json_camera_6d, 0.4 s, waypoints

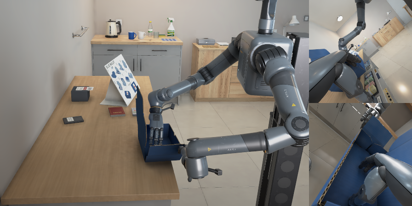R 14 189 1559, -9 94 32, 3 32 -95, 80, tips 17 -3 123, 28 93 125, 6 94 124, -17 94 121. L 141 254 1286, -10 61 79, 1 79 -61, 96, tips 17 13 122, 29 -106 123, 6 -107 124, -18 -106 121. Base. Camera 1519, 3 -94 -34
{"right": {"position": [0.014, 0.189, 1.559], "rotation": [0.996, 0.073, 0.059, 0.033, 0.321, -0.946], "gripper": 0.080, "thumb": [0.017, -0.003, 0.123], "index": [0.028, 0.093, 0.125], "middle": [0.006, 0.094, 0.124], "ring": [-0.017, 0.094, 0.121]}, "left": {"position": [0.141, 0.254, 1.286], "rotation": [0.995, 0.055, 0.084, 0.007, 0.791, -0.612], "gripper": 0.096, "thumb": [0.017, 0.013, 0.122], "index": [0.029, -0.106, 0.123], "middle": [0.006, -0.107, 0.124], "ring": [-0.018, -0.106, 0.121]}, "base": [0.000, 0.000, 0.000]}

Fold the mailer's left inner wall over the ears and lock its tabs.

{"right": {"position": [0.014, 0.202, 1.566], "rotation": [0.995, 0.073, 0.065, 0.038, 0.324, -0.945], "gripper": 0.076, "thumb": [0.017, 0.001, 0.123], "index": [0.028, 0.093, 0.125], "middle": [0.006, 0.094, 0.124], "ring": [-0.016, 0.094, 0.122]}, "left": {"position": [0.075, 0.228, 1.285], "rotation": [0.999, 0.035, -0.018, -0.039, 0.806, -0.590], "gripper": 0.096, "thumb": [0.017, 0.013, 0.121], "index": [0.029, -0.107, 0.123], "middle": [0.006, -0.107, 0.124], "ring": [-0.018, -0.108, 0.121]}, "base": [0.000, 0.000, -0.001]}
